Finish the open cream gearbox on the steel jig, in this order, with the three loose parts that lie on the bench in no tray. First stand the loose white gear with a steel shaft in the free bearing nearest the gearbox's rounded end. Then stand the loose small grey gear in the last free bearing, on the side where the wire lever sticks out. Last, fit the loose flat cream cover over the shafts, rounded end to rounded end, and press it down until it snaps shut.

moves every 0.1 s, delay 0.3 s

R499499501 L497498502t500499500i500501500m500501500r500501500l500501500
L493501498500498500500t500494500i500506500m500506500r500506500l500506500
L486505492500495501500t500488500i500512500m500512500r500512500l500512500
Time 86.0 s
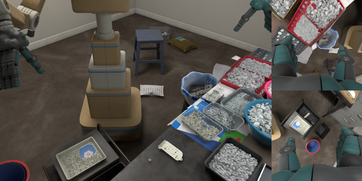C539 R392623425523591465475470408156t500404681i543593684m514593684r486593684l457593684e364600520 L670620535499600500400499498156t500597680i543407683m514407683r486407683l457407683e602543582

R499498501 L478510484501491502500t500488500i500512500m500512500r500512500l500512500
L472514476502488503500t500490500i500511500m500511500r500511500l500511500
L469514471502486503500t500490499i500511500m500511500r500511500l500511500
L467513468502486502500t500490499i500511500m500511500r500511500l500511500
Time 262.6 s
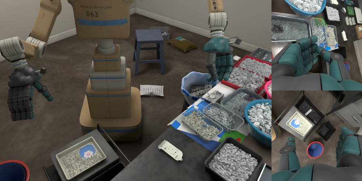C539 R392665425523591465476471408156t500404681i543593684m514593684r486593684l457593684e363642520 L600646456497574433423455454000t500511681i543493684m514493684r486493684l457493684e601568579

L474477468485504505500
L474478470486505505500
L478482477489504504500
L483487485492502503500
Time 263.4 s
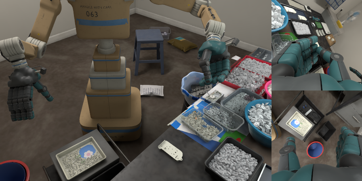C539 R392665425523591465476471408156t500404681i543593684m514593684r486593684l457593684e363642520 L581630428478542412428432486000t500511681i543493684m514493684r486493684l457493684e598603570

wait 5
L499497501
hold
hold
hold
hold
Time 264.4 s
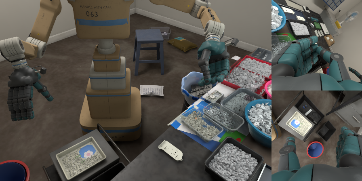C539 R392665425523591465476471408156t500404681i543593684m514593684r486593684l457593684e363642520 L580629428477541412428432487000t500511681i543493684m514493684r486493684l457493684e598604570

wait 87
L498499503
L490503505503501500500t500505501i500494501m500494501r500494501l500494501
L481508508507503500500t500524502i500482502m500475502r500475502l500482502
L471512513511504499500t500543501i500458501m500459501r500459501l500458501
L466515518515504499500t500538500i500466500m500466500r500466500l500466500
L466513522517503498500t500532498
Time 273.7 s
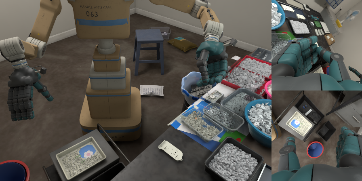C539 R392665425523591465476471408156t500404681i543593684m514593684r486593684l457593684e363642520 L577631429476544413428432485000t500513681i543490684m514490684r486490684l457490684e598604570

L469511524517502497500i500485498m500485498r500485498l500485498
L475509525517500495500
L481507526517498493500
L487505527515496492500t500503499
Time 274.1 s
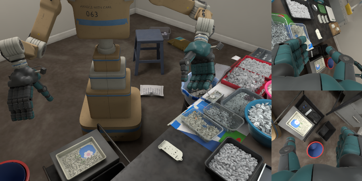C539 R392665425522591465476471408156t500404681i543593684m514593684r486593684l457593684e363642520 L564638437474562426425438474073t500551682i543453685m514453685r486453685l457453685e597607567

L493503527514494492500
L498501527512491491500
L502500527510489490500
L505503527508488489500
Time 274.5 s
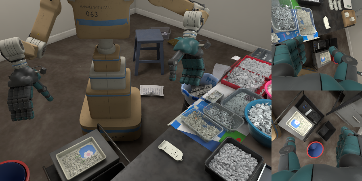C539 R392665425523591465476471408156t500404681i543593684m514593684r486593684l457593684e363642520 L557642448484580442422454458089t500559681i543444684m514444684r486444684l457444684e595609563

L506509526507488490500
L504524523505490493500
L501539520503493496500
L498548518
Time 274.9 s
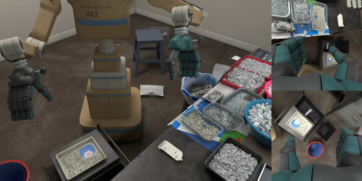C539 R392665425523591465476471408156t500404681i543593684m514593684r486593684l457593684e363642520 L558643458503587451424470442090t500559680i543444684m514444684r486444684l457444684e593613559

L496548515500499500500
L496547515500501501500
L496547517
L496545519499501500500
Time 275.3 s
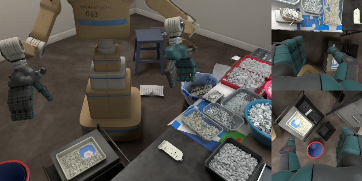C539 R392665425523591465476471407156t500404681i543593684m514593684r486593684l457593684e363642520 L559662467514589456429478433090t500559680i543444684m514444684r486444684l457444684e585629564

L496542521499501500500
L497533519
L498523515500500499500
L499510508
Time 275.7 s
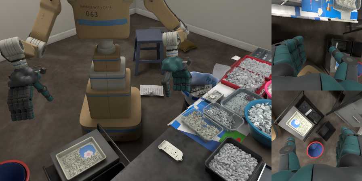C539 R392665425523591465476471407156t500404681i543593684m514593684r486593684l457593684e363642520 L557683474512589456428477434090t500559680i543444684m514444684r486444684l457444684e574644578

hold
L500498501
hold
hold
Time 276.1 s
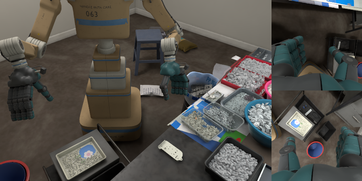C539 R392665425523591465476471408156t500404681i543593684m514593684r486593684l457593684e363642520 L556691479513589455428477435090t500559680i543444684m514444684r486444684l457444684e567649588

hold
hold
L499499500
hold
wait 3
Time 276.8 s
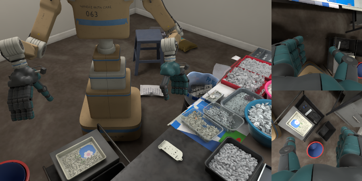C539 R392665425523591465476471408156t500404681i543593684m514593684r486593684l457593684e363642520 L556692479513589455428477434090t500559680i543444684m514444684r486444684l457444684e567649588

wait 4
Lt500502500i500498500m500498500r500498500l500498500
Lt500510503i500490502m500490502r500490502l500490502
Lt500519504i500477502m500477502r500477502l500477502
Lt500530501i500474501m500474501r500474501l500474501
Lt500527498i500478499m500478499r500478499l500478499
Lt500519497
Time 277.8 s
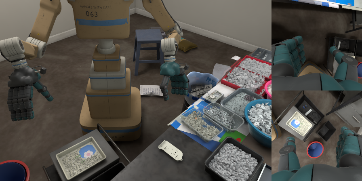C539 R392665425523591465476471408156t500404681i543593684m514593684r486593684l457593684e363642520 L556692479513589456428477434101t500564682i543438685m514438685r486438685l457438685e567649587

Lt500511497i500490498m500490498r500490498l500490498
hold
Lt500503499
L500503501501501500500t500495500i500505500m500505500r500505500l500505500
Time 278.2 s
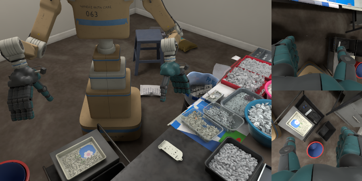C539 R392665425523591465476471408156t500404681i543593684m514593684r486593684l457593684e363642520 L556692479513589456428477434154t500592682i543412685m514412685r486412685l457412685e567649587

L500514502503502499500t500489500i500511500m500511500r500511500l500511500
L499526504504503498500t500488500i500511500m500511500r500511500l500511500
L495536507506504498500t500490499i500510499m500510499r500510499l500510499
L491543511508506498500t500490499i500511499m500511499r500511499l500511499
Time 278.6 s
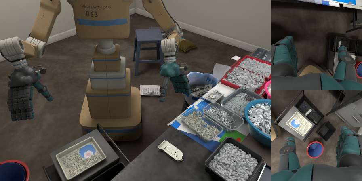C539 R392665425523591465476471408156t500404681i543593684m514593684r486593684l457593684e363642520 L557693479512589456427478435156t500593681i543411684m514411684r486411684l457411684e567650587

L489546511509507498500t500490500i500511500m500511500r500511500l500511500
L490546508509507498500t500489500i500512500m500512500r500512500l500512500
L494546501509508499500t500489500i500512500m500512500r500512500l500512500
L502544492509508499500t500489500i500512500m500512500r500512500l500512500
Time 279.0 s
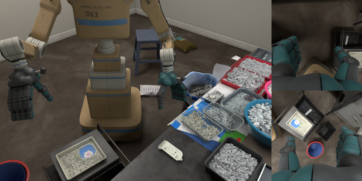C539 R392665425523591465476471408156t500404681i543593684m514593684r486593684l457593684e363642520 L555708481512592464423486438133t500582681i543423684m514423684r486423684l457423684e556657588

L512540483509507498500t500489500i500512500m500512500r500512500l500512500
L521534476507506498500t500489500i500512500m500512500r500512500l500512500
L527527474506505498500t500489500i500512500m500512500r500512500l500512500
L528520477505504498500t500489500i500512500m500512500r500512500l500512500
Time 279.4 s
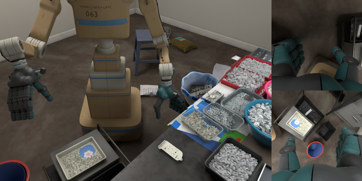C539 R392665425523591465476471408156t500404681i543593684m514593684r486593684l457593684e363642520 L553732481510597477415497448104t500569681i543439684m514439684r486439684l457439684e546662581

L522513483503502498500t500489500i500512500m500512500r500512500l500512500
L515507490502501498500t500489500i500512500m500512500r500512500l500512500
L507501496t500489500i500505500m500505500r500505500l500505500
L502497499t500488500i500505500m500505500r500505500l500505500
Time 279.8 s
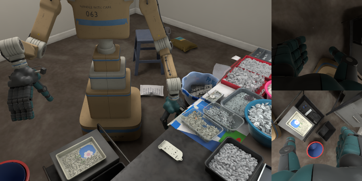C539 R392665425523591465476471408156t500404681i543593684m514593684r486593684l457593684e363642520 L564744470511598486411503455078t500558681i543454684m514454684r486454684l457454684e547659562

Lt500498500i500501500m500501500r500501500l500501500
L500498501499500500500t500497499i500504499m500504499r500504499l500504499
Lt500498500i500501500m500501500r500501500l500501500
Lt500495500
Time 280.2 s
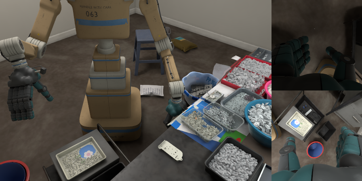C539 R392665425523591465476471408156t500404681i543593684m514593684r486593684l457593684e363642520 L567746468512598487411505456058t500546681i543462684m514462684r486462684l457462684e548658556

Lt500495500
Lt500498500i500501500m500501500r500501500l500501500
R500499501 Lt500492498i500504499m500504499r500504499l500504499
R500502501e503502497 L499501501t500497500i500501500m500501500r500501500l500501500e499503495
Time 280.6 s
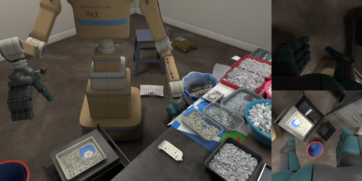C539 R392665425523591465476471408156t500404681i543593684m514593684r486593684l457593684e363642520 L567746468511598487410504456054t500544681i543463684m514463684r486463684l457463684e548658557

R499506501e502506496 L499506501t500498500i500499500m500499500r500499500l500499500e499507495
R499510501e501510496 L499510501e499511495
R499513501500500500500e501513496 L500512500e500514495
R499516501e501517496 L500515501500500500500e500518495
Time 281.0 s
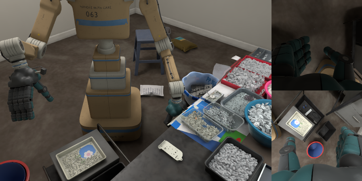C539 R392666425523591465476471407156t500404681i543593684m514593684r486593684l457593684e363643520 L567747468511598487410504456048t500539680i543465683m514465683r486465683l457465683e548658557

R499519501e501520496 L500518501e500520496
R500522501e501521497 L500521501e499521495
R500525501e502523498 L500524501e498521494
R500523501e501522498 L499523501500500500500e498521495
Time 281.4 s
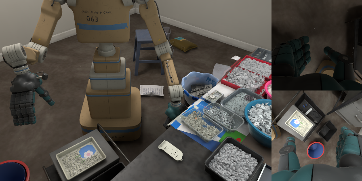C539 R392672425522591466476471407156t500404681i543593684m514593684r486593684l457593684e363649520 L567753468511598487410504456050t500540680i543464683m514464683r486464683l457464683e548665557

R499520501e500521496 L499519501e500521496
R499518501500500500500e499520495 L500517501e501521497
R499520501e500521496 L500519501e500521496
R500519501e500521496 L500519501e500521496
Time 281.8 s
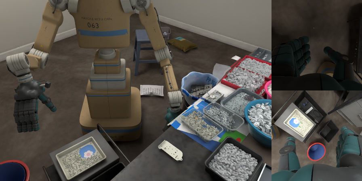C539 R392684425522591466476471407156t500404681i543593684m514593684r486593684l457593684e362659520 L567765469511599487410504456050t500540680i543464683m514464683r486464683l457464683e548674556

R500518501e499520496 L500518501e500521496
R499517501e499520495 L500517501e501520496
R499520501e499521496 L499519501500500500500e500521496
R499519501e499521495 L499518500e500521496
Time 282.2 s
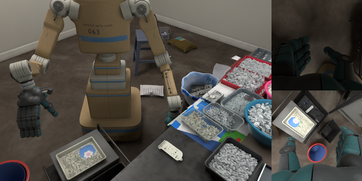C539 R392693425522591466476471407156t500404681i543593684m514593684r486593684l457593684e361669519 L567774469511599487410505456050t500540680i543464683m514464683r486464683l457464683e549683557

R500520501e499521495 L500519501e500521496
R500519501e499521495 L500518500e501521496
R500519501501500500500e499521495 L500518501e501521497
R499518501e499520495 L500518501e501521497
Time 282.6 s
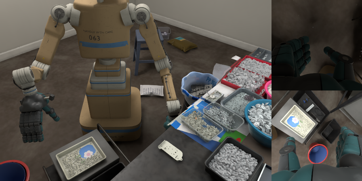C539 R392702425522591466476471407156t500404681i543593684m514593684r486593684l457593684e360679519 L567783469511599487411505456050t500540680i543464683m514464683r486464683l457464683e550693557

R499518501e498520496 L500518501e501520497
R499520501e498522497 L499519500e500521496
R500520501e498522497 L500519501e501521496
R500519501e498521496 L500518501e501521497
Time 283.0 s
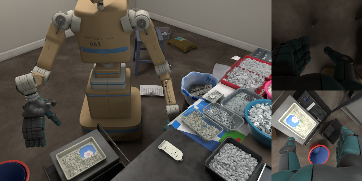C539 R392711425522592467476472407156t500404681i543593684m514593684r486593684l457593684e359688517 L567792469511599488411505456050t500540680i543464683m514464683r486464683l457464683e551702557

R500517501e498521496 L500517500e501520497
R499519500e498521496 L499519501500500500500e501521496
R499519500e498521496 L500519501e501521496
R500518501e497521496 L500517501e502520497
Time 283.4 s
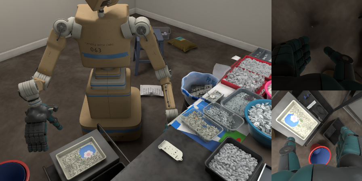C539 R392720425522592467476472407156t500404681i543593684m514593684r486593684l457593684e357698517 L567801469511599487411505456050t500540680i543464683m514464683r486464683l457464683e552711557

R500518501e497521496 L500517500e502520497
R499520501e497522496 L500520501e501521497
R499519500e497522496 L500519501e501521497
R499519500e497521496 L500518500e502521497
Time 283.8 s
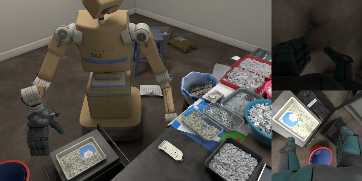C539 R392729425522592467476472407156t500404681i543593684m514593684r486593684l457593684e355707516 L567810469511599488410505456050t500540680i543464683m514464683r486464683l457464683e553720557

R500518501e497521496 L500518500e502521497
R500518501e497521496 L500519500e502521497
R499518500e497521496 L499518500e502520497
R500518500e497521496 L499517500e502520497
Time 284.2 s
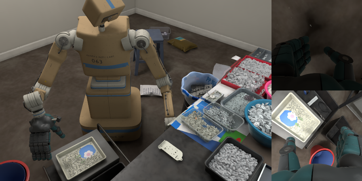C539 R392738425522592467476472407156t500404681i543593684m514593684r486593684l457593684e353716515 L567819469511599488411505456050t500540680i543464683m514464683r486464683l457464683e554729557

R500518501e496521496 L500517500e502520497
R499518501e496521497 L500518499e503520497
R499518500e495521496 L500518499e502520497
R500516500e495520495 L500516499e504520497
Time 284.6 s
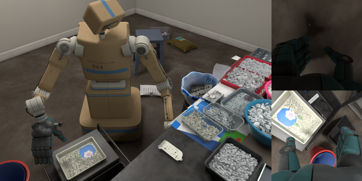C539 R392747425522592467476472407156t500404681i543593684m514593684r486593684l457593684e350725514 L566828469511599488411505456050t500540680i543464683m514464683r486464683l457464683e556737557

R500513500499500500500e493518494 L500513500e505519498
R500509500e494514495 L500509500499500500500e505515499
R499505501e497509496 L500505499e502510498
R499502501e501505498 L500502498e499506496
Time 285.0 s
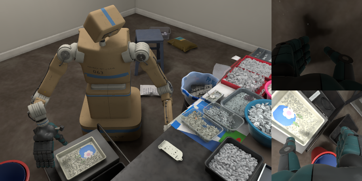C539 R392755425522591466476472407156t500404681i543593684m514593684r486593684l457593684e347734512 L566836469511599488411505456050t500540680i543464683m514464683r486464683l457464683e558746557

R499500500
hold
R500499501
hold
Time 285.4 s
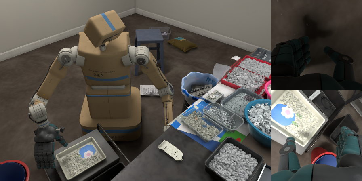C539 R392757425522591466476471407156t500404681i543593684m514593684r486593684l457593684e344737511 L567838468511598487411504456050t500540680i543464683m514464683r486464683l457464683e560750557

hold
R500501501
R499503501e502506500 L500502501e498504498
R499505501e501507499 L500504501e499507498
Re501506498
R500498500 L500498499
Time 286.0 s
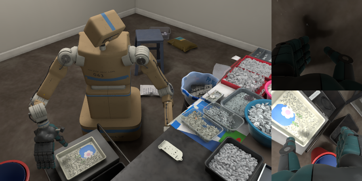C539 R392757425522591466476471407156t500404681i543593684m514593684r486593684l457593684e344737511 L567838468511598487411504456050t500540680i543464683m514464683r486464683l457464683e560750557

hold
hold
hold
L503502498500496501500t500499500i500501500m500501500r500501500l500501500
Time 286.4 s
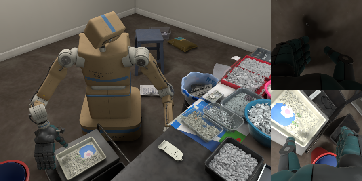C539 R392759425522591466476471407156t500404681i543593684m514593684r486593684l457593684e344739511 L567840468511598487411504456050t500540680i543464683m514464683r486464683l457464683e560751557

L506505495500491502500t500493500i500506500m500506500r500506500l500506500
L509508492499487503500t500488500i500512500m500512500r500512500l500512500
L511509491499485504500t500488500i500511500m500511500r500511500l500511500
L513509491500483504500t500495499i500501500m500501500r500501500l500501500
L513508490500482504500t500499500i500501500m500501500r500501500l500501500
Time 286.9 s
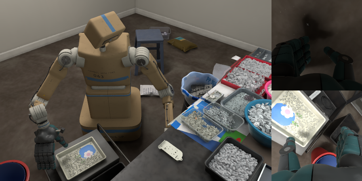C539 R392759425522591466476471407156t500404681i543593684m514593684r486593684l457593684e344739511 L567841468511599487413503452049t500539680i543464683m514464683r486464683l457464683e560751555

L512507490499482503500t500499500
L513506490499483503500t500492498i500504499m500504499r500504499l500504499
L513505490499483503500t500498500i500502500m500502500r500502500l500502500
L513504491499482503500t500497500
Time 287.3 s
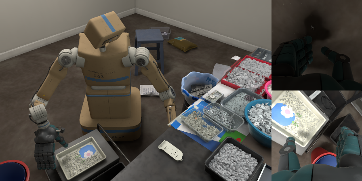C539 R392759425522591466476471407156t500404681i543593684m514593684r486593684l457593684e344739511 L573846463507599490429498430031t500530680i543473683m514473683r486473683l457473683e561750547

L512503492499482503500t500492497i500504499m500504499r500504499l500504499
L512502492499483503500t500499500i500501500m500501500r500501500l500501500
L512502492499483503500t500494498i500503499m500503499r500503499l500503499
L512501493499482503500t500501501i500499500m500499500r500499500l500499500
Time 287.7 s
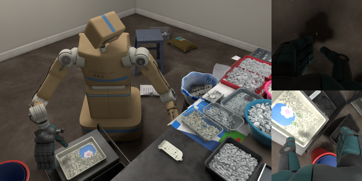C539 R392759425522591466476471407156t500404681i543593684m514593684r486593684l457593684e344739511 L579850458504599490451494413025t500526680i543476683m514476683r486476683l457476683e562749539

L512500493499482503500t500503502i500499501m500499501r500499501l500499501
L512500493499484502500i500499501m500499501r500499501l500499501
L509499494499487502500
L506498496499490501500
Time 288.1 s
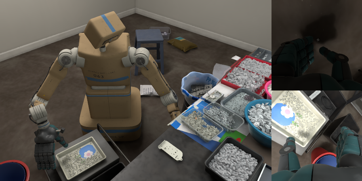C539 R392759425522591466476471407156t500404681i543593684m514593684r486593684l457593684e344739511 L584852455501600490476491403019t500522678i543478683m514478683r486478683l457478683e563747532

hold
hold
L500498501500500500500
L500498501
